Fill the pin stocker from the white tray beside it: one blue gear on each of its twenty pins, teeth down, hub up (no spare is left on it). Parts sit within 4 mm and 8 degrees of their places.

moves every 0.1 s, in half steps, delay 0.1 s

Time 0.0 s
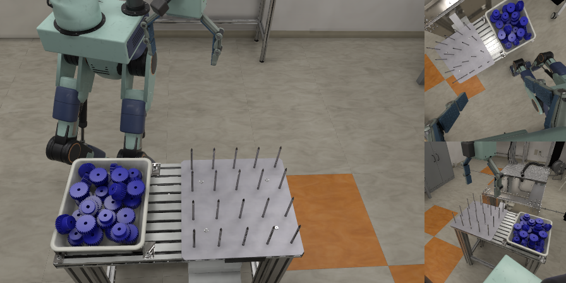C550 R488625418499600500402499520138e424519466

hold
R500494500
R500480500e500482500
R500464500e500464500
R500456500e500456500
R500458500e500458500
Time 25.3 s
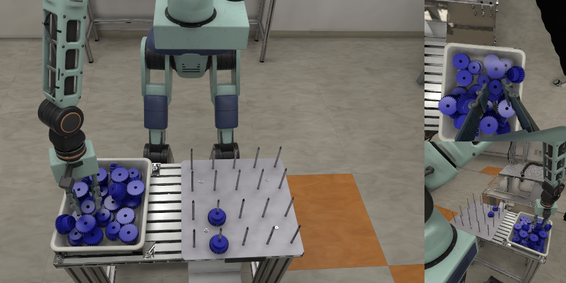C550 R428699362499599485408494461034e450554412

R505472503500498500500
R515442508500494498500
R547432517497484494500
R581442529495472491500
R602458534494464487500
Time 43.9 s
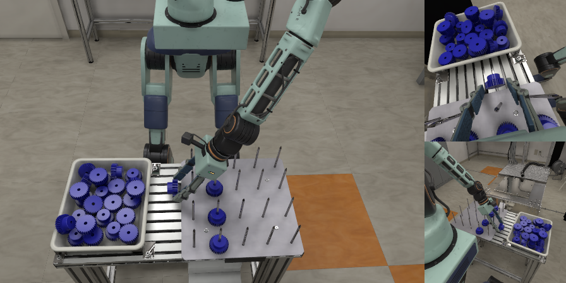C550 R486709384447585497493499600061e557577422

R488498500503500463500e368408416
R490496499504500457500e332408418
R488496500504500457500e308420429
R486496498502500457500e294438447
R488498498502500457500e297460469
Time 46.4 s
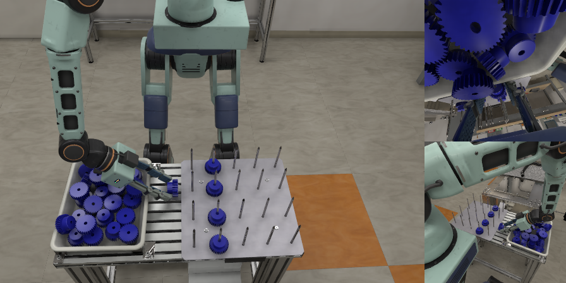C550 R475710384570571506493499600035e439578408

hold
hold
hold
hold
hold
R500470500491494509500
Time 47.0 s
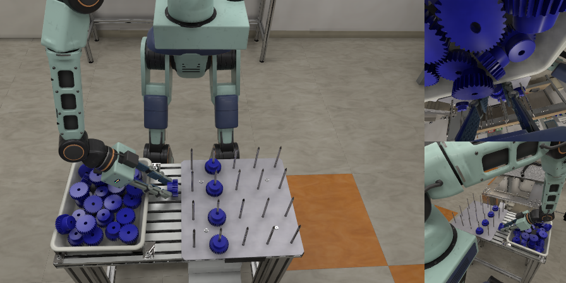C550 R475710384570571506493499600033e439578408

R502436500485486518500
R504402501477478526500
R508386503472470528500
R519384505470468531500
R534398511474468528500
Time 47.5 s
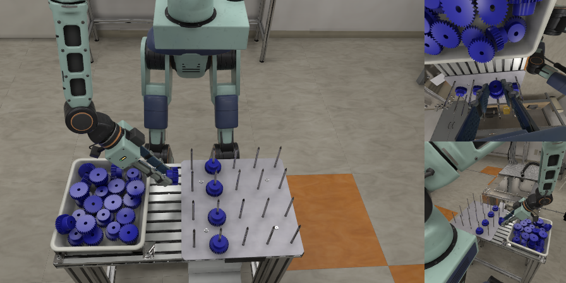C550 R476691384556583502476514596033e447551414

R555418516474466526500
R576436521474466526500
R597452528474468528500
R608468535474470530500
R606480535476472528500
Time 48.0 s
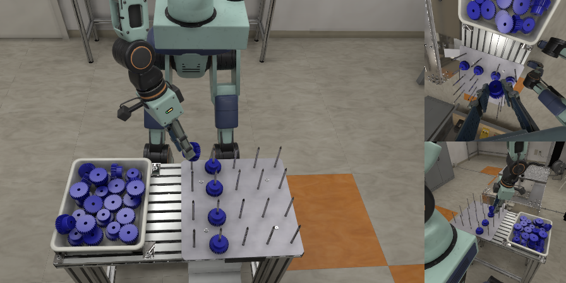C550 R496669390529595490440527576033e474520433

R593488531477476526500
R587494526477478526500
R591500527474480528500e604494509
R593504527472480528500e599508500
R596510532468478533500e611526486
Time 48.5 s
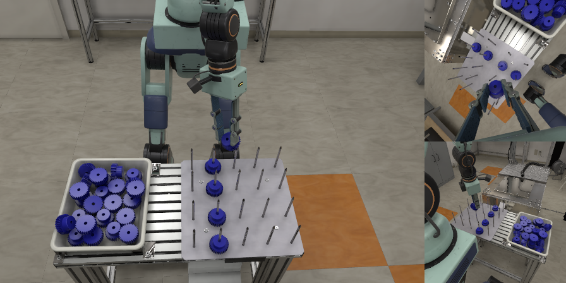C550 R522667398507595470419523554033e501517437

R605516537465476536500
R613522540461474538500
R615526540461472536500
R603532537466474531500
R573540528477482522500
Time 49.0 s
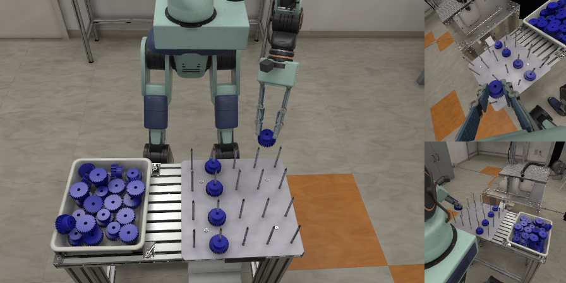C550 R551673408488578439404506526033e542536436

R542538514486488512500
R519524503
R504510501
hold
hold
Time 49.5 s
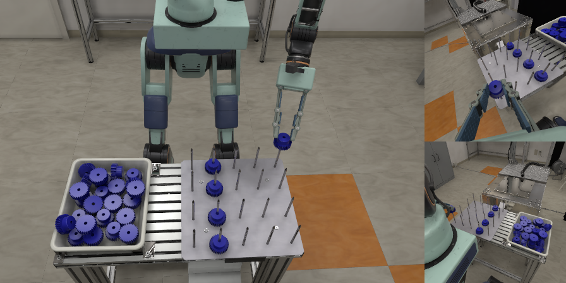C550 R559679411487571431402500519033e553546437

hold
R500516498500500502500
R500538498498500502500
R502558500498500502500
R502572502
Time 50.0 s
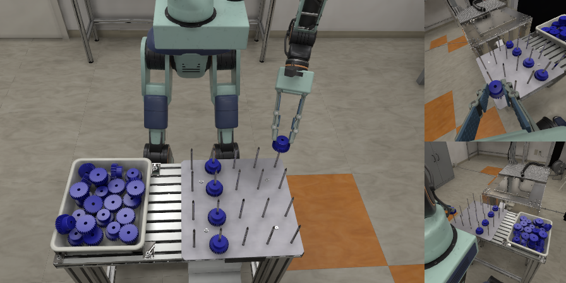C550 R559685411486570430402499519033e557554436

R500586500
R500590500e528590482
R500570500e518570487
R500546500502500500510
R500520502
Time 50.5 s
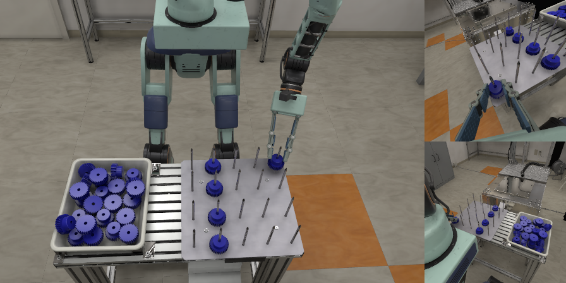C550 R559705411485570430402499519033e564572434

hold
R500500500
hold
hold
hold
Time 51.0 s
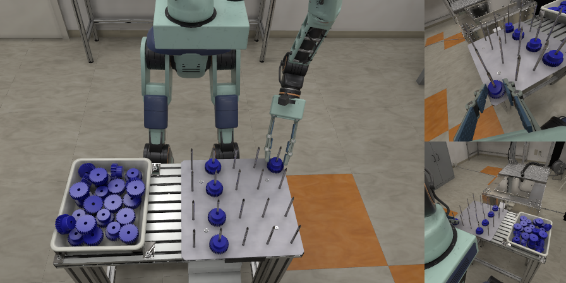C550 R559708411485570431402498520043e564574433

R500470500503508495500
R500438498505518491512
R489408494508530487500
R476394487514538484500
R450394475514540482500
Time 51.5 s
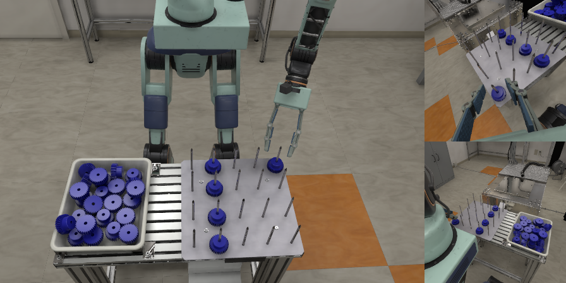C550 R556689409479577439408506539055e552552430

R427412468513540480500
R405440461509536480500
R392470455508532483500
R386496454506526485500e410468477
R382508453502520488500e415486470
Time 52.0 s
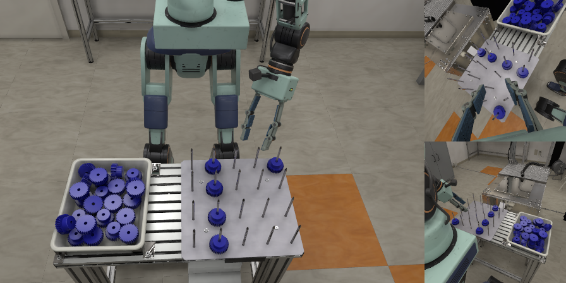C550 R534675400477585453426515565055e528532427

R384516456503518490500
R386516456503518490500
R386516456503520490500
R386516456503520490500
R386518454505520491500
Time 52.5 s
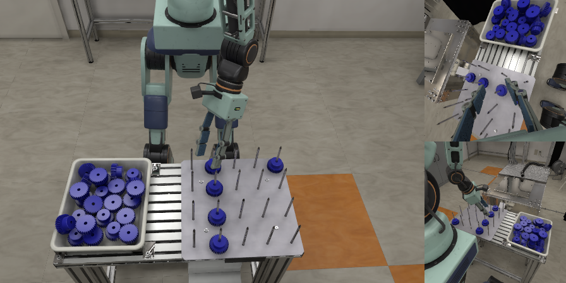C550 R502680388478589460441520578055e505530419

R384518454507520493500
R388516454509522493500
R386516454509524495500e454512489
R388516456511522494500e485518482
R391518457513522494500e534530471
